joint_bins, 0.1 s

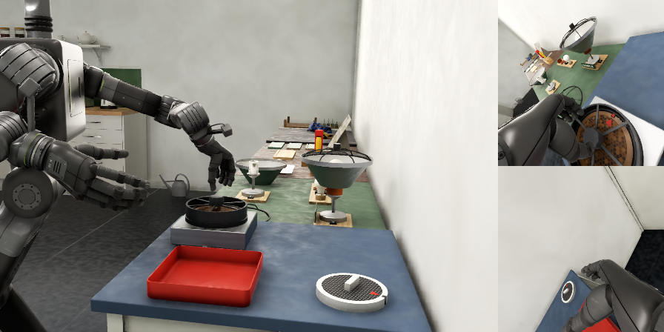R joints -44 12 67 142 71 -50 82, 244 -457 296, 89 43 -18, 35 -87 -34, 96, tips 15 -12 123, 21 106 124, 4 106 125, -13 107 122, -28 104 102. L joints 69 12 -85 97 -142 115 -58, 451 38 154, 0 0 -100, -69 -72 0, 53, tips 15 -13 124, 21 -81 126, 4 -81 125, -12 -81 122, -27 -83 109. Torso joints 396. Base. Camera 316 -1291 461, 16 97 -19, 99 -16 2

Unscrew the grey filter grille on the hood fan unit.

128 128 128 128 128 128 128 255 128 128 128 128 128 128 128 128 128 128 128 128 128 128 128 131 127 120 128 133 123 135 141 128 128 128 128 128 128 128 128 128 128 128 128 128 128 128 128 128 128 128
